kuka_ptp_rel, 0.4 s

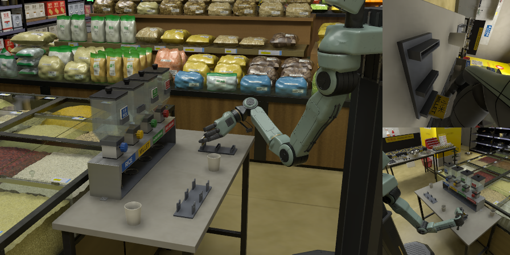R joints 78 24 93 67 -97 -134, 411 -511 776, 73 -47 -50, 55 84 0, 33, tips 19 19 149, 19 91 150, 8 52 90, -13 49 79. Torso joints 424. Base. Camera 1031 1436 1512, -26 -91 -32, -96 28 -1

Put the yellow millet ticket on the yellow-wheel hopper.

PTP_REL {A1 -0.04, A2 0.47, A3 0.72, A4 0.13, A5 -0.42, A6 1.13}
GRIP(15.8)
SET_thumb({thumb_x 1.0, thumb_y 11.6, thumb_z -2.0})
SET_index({index_x 2.2, index_y -9.8, index_z -2.0})
SET_middle({middle_x 0.0, middle_y 0.1, middle_z -6.6})
SET_ring({ring_x 0.0, ring_y -0.1, ring_z -4.8})
